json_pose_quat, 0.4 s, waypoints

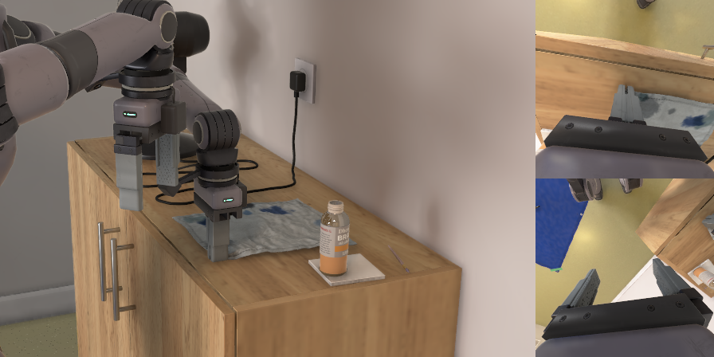R 399 57 217, 0 0 -100, 0 100 0, 94. L 379 340 13, 0 1 -100, -68 73 1, 3. Camera 888 -924 584, -30 90 -31, 95 32 2
{"right": {"position": [0.399, 0.057, 0.217], "rotation": [0.000, 0.000, 1.000, 0.001], "gripper": 0.094}, "left": {"position": [0.379, 0.340, 0.013], "rotation": [0.003, -0.365, 0.931, 0.004], "gripper": 0.003}}

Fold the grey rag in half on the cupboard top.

{"left": {"position": [0.377, 0.342, 0.011], "rotation": [0.002, -0.364, 0.931, 0.007], "gripper": 0.000}}
